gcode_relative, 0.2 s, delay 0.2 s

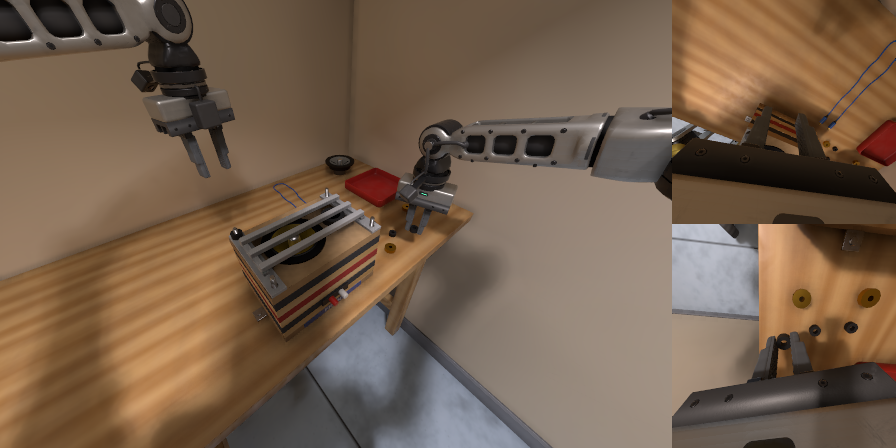R 535 -191 950, 0 0 -100, 52 86 1, 19. L 520 229 1115, 0 0 -100, 83 -56 0, 34. Base. Head 0 40. Camera 125 0 1304, 77 0 -64, 0 -100 0

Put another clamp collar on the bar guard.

T1 G91 G1 X-3.0 Y6.4 Z53.1 A0.1 B0.3 C8.8 S0.0
